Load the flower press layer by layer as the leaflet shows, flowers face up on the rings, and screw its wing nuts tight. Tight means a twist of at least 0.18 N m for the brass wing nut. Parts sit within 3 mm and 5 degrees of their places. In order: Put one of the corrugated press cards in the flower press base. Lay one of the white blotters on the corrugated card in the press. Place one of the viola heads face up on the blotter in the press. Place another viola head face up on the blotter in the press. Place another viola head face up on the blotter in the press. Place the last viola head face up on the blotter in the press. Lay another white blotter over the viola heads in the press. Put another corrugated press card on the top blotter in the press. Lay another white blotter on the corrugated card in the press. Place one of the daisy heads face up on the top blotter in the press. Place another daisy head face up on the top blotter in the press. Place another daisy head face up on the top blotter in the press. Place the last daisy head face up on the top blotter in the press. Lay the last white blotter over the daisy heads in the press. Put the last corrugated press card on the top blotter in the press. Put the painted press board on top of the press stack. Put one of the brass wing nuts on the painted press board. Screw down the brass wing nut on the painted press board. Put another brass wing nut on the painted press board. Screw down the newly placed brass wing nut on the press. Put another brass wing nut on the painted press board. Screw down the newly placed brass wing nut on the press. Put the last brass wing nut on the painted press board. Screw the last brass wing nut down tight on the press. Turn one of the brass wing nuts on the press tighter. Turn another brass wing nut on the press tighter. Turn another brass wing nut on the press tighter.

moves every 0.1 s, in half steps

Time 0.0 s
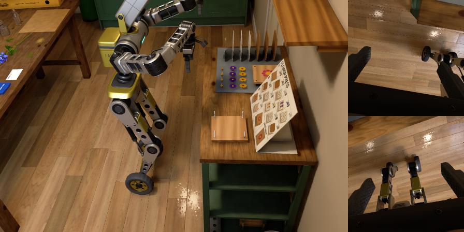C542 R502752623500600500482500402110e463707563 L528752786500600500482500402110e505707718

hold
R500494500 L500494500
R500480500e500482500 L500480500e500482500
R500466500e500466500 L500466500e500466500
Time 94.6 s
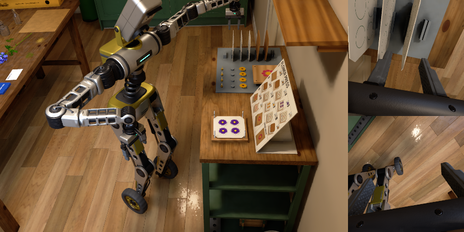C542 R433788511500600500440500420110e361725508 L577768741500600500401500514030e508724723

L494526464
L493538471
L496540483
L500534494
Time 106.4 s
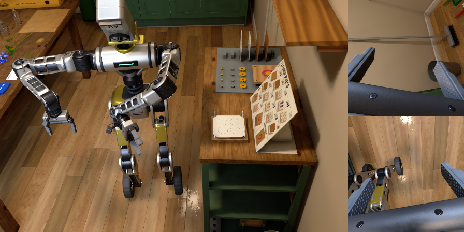C542 R340788548500600500400500499110e294725603 L439781507549539422480592533099e472721538

B500500434
B500500439
L501500498 B500500444
B500500451
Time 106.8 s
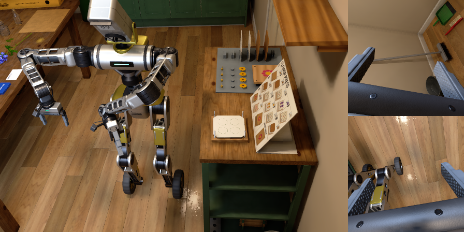C542 R327788565500600500402500517110e293725628 L417781506533539414486592536099e455721530

R501500498 B500500458
B500500466
L503500500 B500500474
B500500483
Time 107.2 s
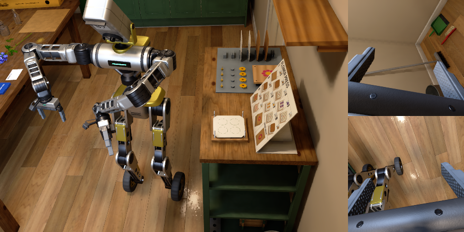C542 R321788576500600500404500528110e294725642 L404781507523539411490592537099e445721527

R501500498 B500500491
B497500497
B487500500
L502498501 B473500500
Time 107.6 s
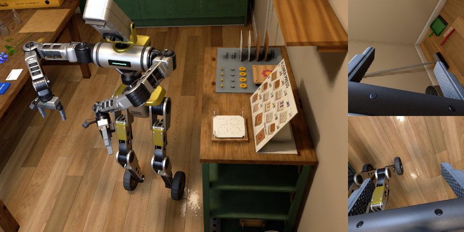C542 R322788580500600500404500529110e295725645 L404782510522539411491592538099e444721529

B459500500
B449500500
B442500500
B439500499
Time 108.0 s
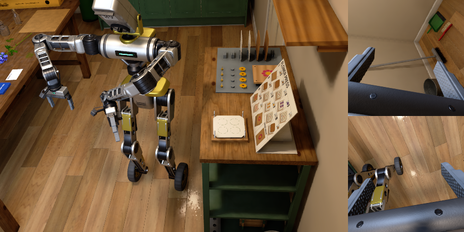C542 R327788598500600500404500529110e301725665 L410781529522539410491592537099e450720549

B441500499
B446500500
B455500500
B466500500
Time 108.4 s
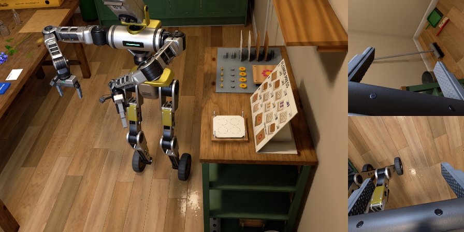C542 R335787624500600500404500530110e308725688 L417781554522538410491592537099e457720572

B480500500
B493500501
B500500507
B502500517
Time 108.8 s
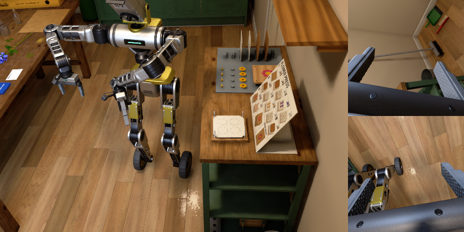C542 R336788626500600500404500529110e309725692 L419781557523538411490592537099e459720577

B501500528
R501498498 L502500501 B500500538
B499500548
L503500500 B499500557
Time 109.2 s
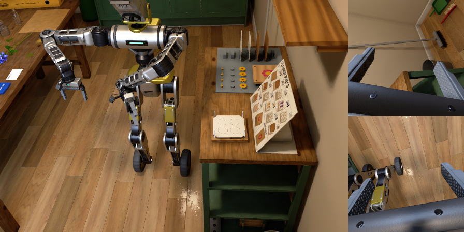C542 R343788612500600500401500516110e308725677 L434781555534539414486592536099e470721579

B499500564
B500500570
R501500498 B500500574
B500500577
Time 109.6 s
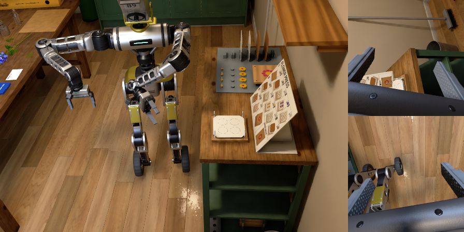C542 R359788593500600500400500495110e310725650 L460781557552539424478592532099e489720588

B500500579
B500500579
B500500578
B500500575
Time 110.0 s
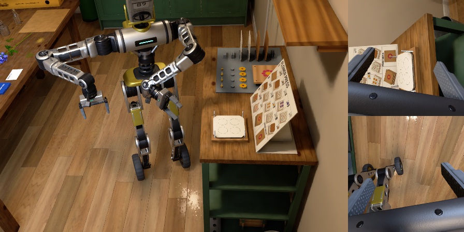C542 R380788576500600500404500471110e319725620 L487781565568539438471592526099e507720602

B500500570
B500500564
B500500557
B500500549
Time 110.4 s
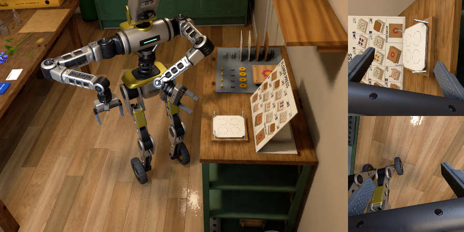C542 R399788567500600500411500454110e332725597 L506781576579539452467592520099e520720617

R497500500 B500500540
B500500530
L498500499 B500500519
hold
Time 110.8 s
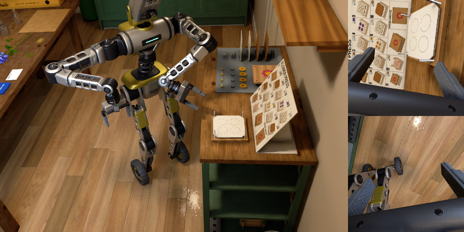C542 R407787564500600500415500447110e339725588 L514781581582539458466592517099e525720625

R499502502
L498500499
hold
hold
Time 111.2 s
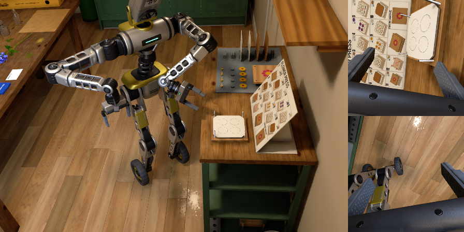C542 R407788564500600500415500447110e339725588 L513781581582539458466592517099e525721625

L522500521502498507460e519474511
L546498544506496515460e546456529
L566496561507494522464e577458552
L574498571508494525500e595466573
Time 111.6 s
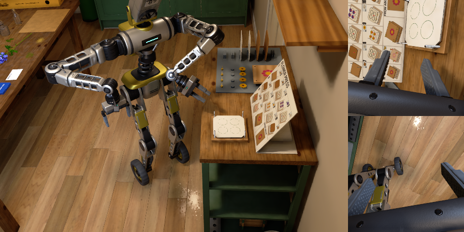C542 R407788564500600500415500447110e339725588 L524781591578550462454587520052e534714631

L577496573508492528500e597468590
L576496575509492526500e597476606
L576496575509492526500e591488622
L574496576509492526500e581490637
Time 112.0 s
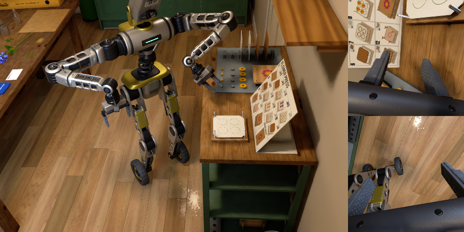C542 R407788564500600500415500447110e339725588 L540780608568567470436574522052e555709654

L574496576509492526500e566490648
L573494578509492526500e551504659
L570494578508492528500e535530666
L569496579509492529500e518544670
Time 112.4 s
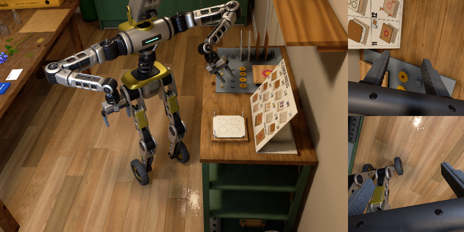C542 R407788564500600500415500447110e339725588 L554779622556580477423560522052e566711688

L571496581509492529500
L571494581509494526500
L568492581509494526500
L566492583511492527500
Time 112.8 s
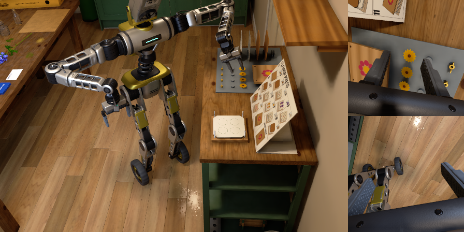C542 R407788564500600500415500447110e339725588 L570777642536592486410538521052e562720719

L565492584511492527500
L564492583509492526500
L562492584509494526500
L562492584509494526500
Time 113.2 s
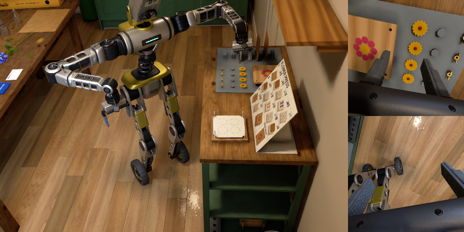C542 R407788564500600500415500447110e339725588 L584776661516598493403517518052e555728732

L562490584509494523500e486520517
L561490586509494521500
L561490586507494519500
L560490587506496515500
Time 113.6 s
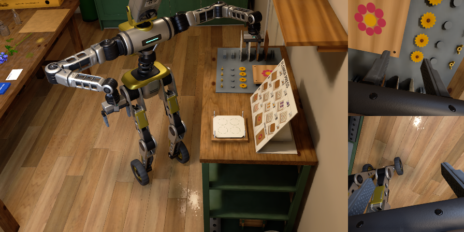C542 R407788564500600500415500447110e339725588 L597773679500600498401500514052e553731736

L561490586506498508500
L563490587505498504500
L563488587
L561488589
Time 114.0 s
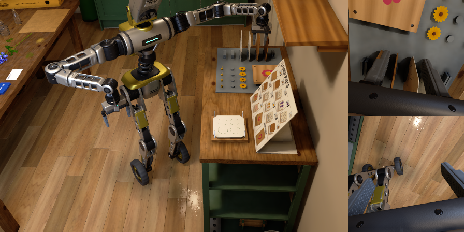C542 R407788564500600500415500447110e339725588 L608771696496600499401496513052e552730736

L560488590
L560488590
L560488590
L557490588
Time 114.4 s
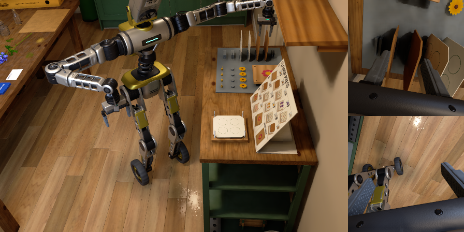C542 R407788564500600500415500447110e339725588 L622769718496600499401496513052e554728734

L549490575
L539492559
L525494532
hold
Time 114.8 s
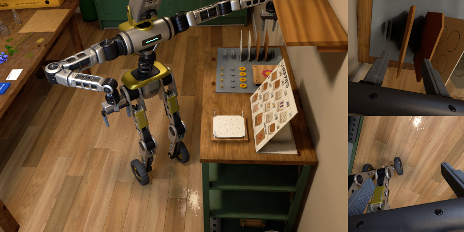C542 R407788564500600500415500447110e339725588 L628767729496600499401497513052e559723726

hold
hold
hold
hold
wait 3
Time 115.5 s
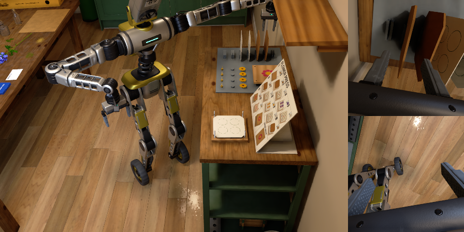C542 R407788564500600500415500447110e339725588 L629767728497600500401497513052e559723726

L502520501500500500468
L502540504
L500546506
L499540502
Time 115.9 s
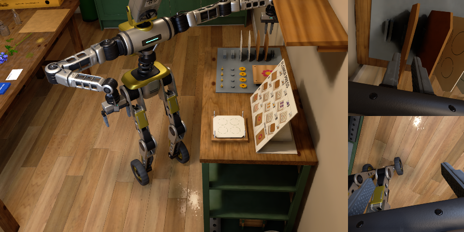C542 R407788564500600500415500447110e339725588 L629774729497600501401497513020e559724727

L498524499
hold
hold
hold
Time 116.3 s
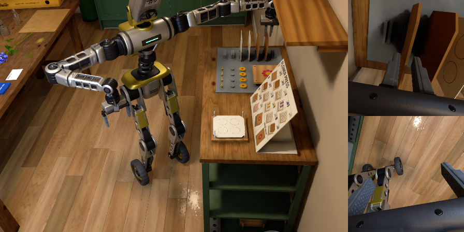C542 R407788564500600500415500447110e339725588 L629777729497600500401497513020e558725727

L500500500500500500480
hold
hold
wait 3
L500468500
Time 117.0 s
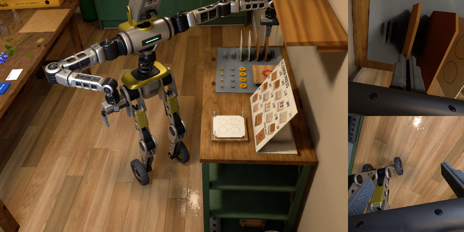C542 R407788564500600500415500447110e339725588 L629777729497600500401497513003e558725728

L500438494
L496430468
L491438440
L487462416
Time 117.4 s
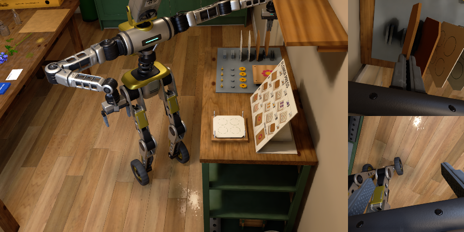C542 R407788564500600500415500447110e339725588 L628764722497600501401497513003e559723726

L485484401
L484494392
L482496391
L473496393
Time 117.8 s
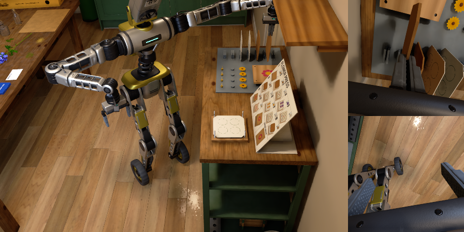C542 R407788564500600500415500447110e339725588 L625761703497600501401497513003e560722724

L463494398
L452492405
L441490408
L435490413
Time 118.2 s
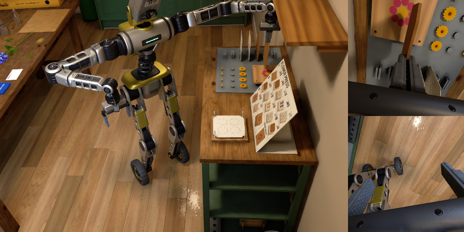C542 R407788564500600500415500447110e339725588 L615760679498600501401497513003e561721722

L432492416
L432492416498500499500e504490485
L432492416498500496500e504486483
L432492416498500490500e507486480
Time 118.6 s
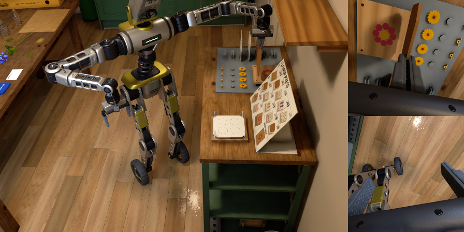C542 R407788564500600500415500447110e339725588 L600758661499600501401499513003e562720719

L431494418498500487500
L432498419496500480500
L434502420496500473500
L432502419496500471500
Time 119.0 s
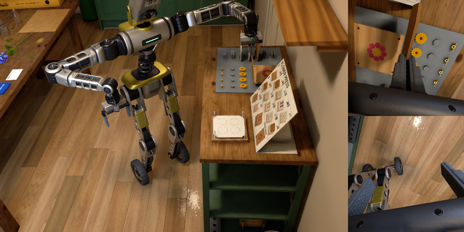C542 R407788564500600500415500447110e339725588 L586757643515599499402515513003e564717713

L434504417495500469500e510474445
L435510419495498469500e509472431
L437510420496498471500
L437514420496500471500
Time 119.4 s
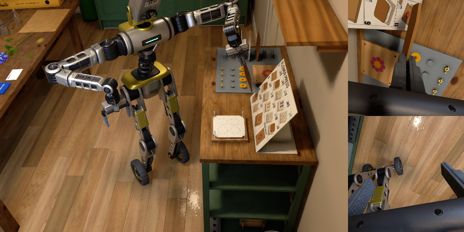C542 R407788564500600500415500447110e339726588 L571759625537593497408537511003e566712697

L437516420495500469500
L437518420495500469500
L438520419495498469500
L439522417495498469500e458492370
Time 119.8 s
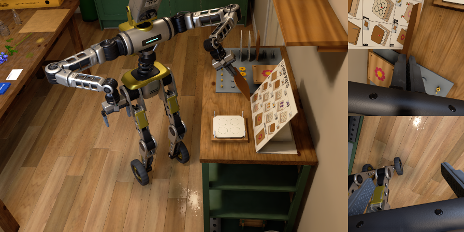C542 R407788564500600500415500447110e339726588 L558763607558581494419558509003e563709672

L441524415496500468500
L442524417497500469500e432498376
L445528417496500471500e415500381
L446528415495500469500e409510394
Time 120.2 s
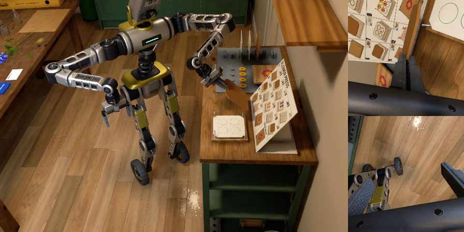C542 R407788564500600500415500447110e339725588 L546768589575565493435576507003e548709645

L446530415496500468500
L449532415496500468500
L452536417496500471500
L463538435497502476500
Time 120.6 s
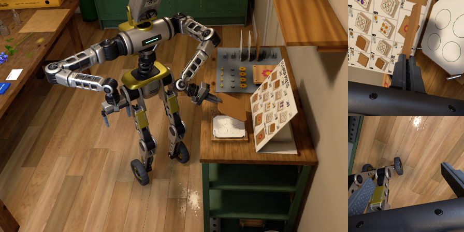C542 R407788564500600500415500447110e339725588 L535775571589545492455589504003e526719625

L477536457499502483500
L491524479499502492500
hold
hold
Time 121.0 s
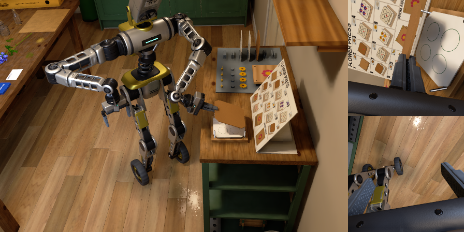C542 R407788564500600500415500447110e339725588 L531781565592538491462593504003e518725621

hold
L501522498
L501544498
L504550498
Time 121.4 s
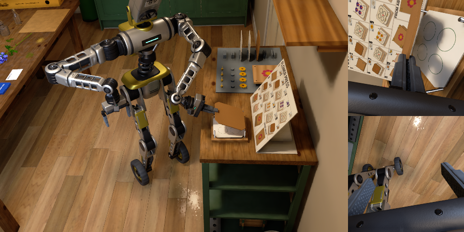C542 R407788564500600500415500447110e339726588 L532784565592538491462592504003e517729621

L506544500
L507532501
L506522500e494506500
L504512498e494498500
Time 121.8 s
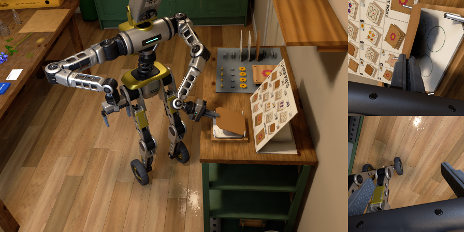C542 R407788564500600500415500447110e339725588 L533793565592538491462592504003e515733621

hold
hold
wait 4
L499500502
hold
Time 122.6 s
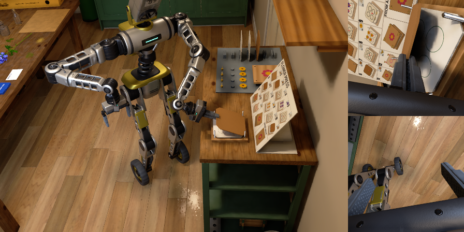C542 R407788564500600500415500447110e339725588 L533793565592538491462592504003e515733621

hold
hold
L500500500500500500540
L500500500500500500540
L500500500500500500540
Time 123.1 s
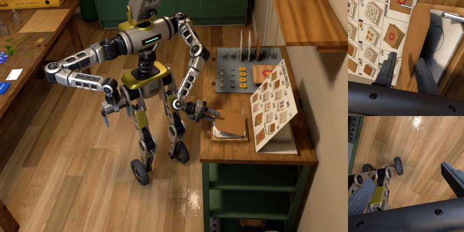C542 R407788564500600500415500447110e339725588 L533793565592538491462592504043e515733621

L500500500500500500540
L500500500500500500540
L500500500500500500540
L500500500500500500524
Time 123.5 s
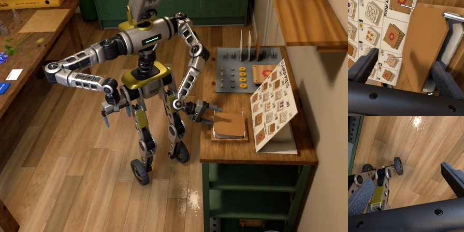C542 R407788564500600500415500447110e339725588 L533793565592538491462592504100e515733621

hold
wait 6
L494498500
L486498501
L480498502
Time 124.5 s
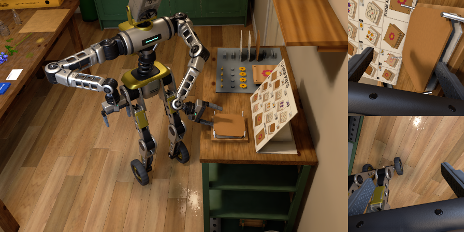C542 R407788564500600500415500447110e339725588 L532793565592538491462592504102e514733621

L480500502
L485500503
hold
hold
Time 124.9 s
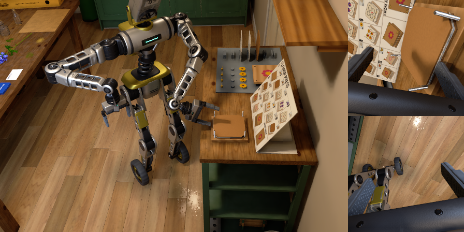C542 R407788564500600500415500447110e339725588 L529793565592538491462592504102e513734621

hold
hold
L497468503499500502460
L498438514499500504460
L515436541502500513470
